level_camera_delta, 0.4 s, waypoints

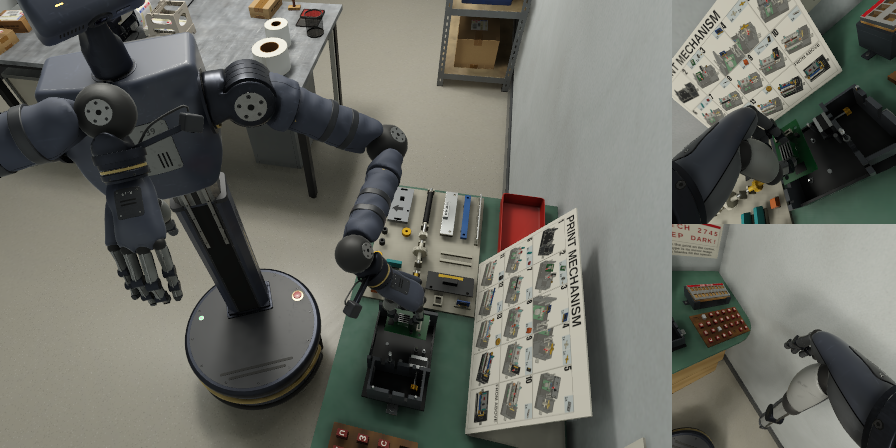R -284 544 373, 0 100 0, 22 0 -98, 96, tips 15 -12 123, 21 106 124, 4 106 125, -13 107 122, -28 104 102. L 77 909 446, 0 100 1, -97 0 25, 9, tips 15 -31 124, 16 -64 125, 7 -45 63, -10 -43 56, -22 -42 51. Base. Camera 1020, -6 79 62, 100 8 0

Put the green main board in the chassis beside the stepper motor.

R500500501t500500500 L498550499499500500491t502483494i502516494m500501500r500500500l501501501 B500500500
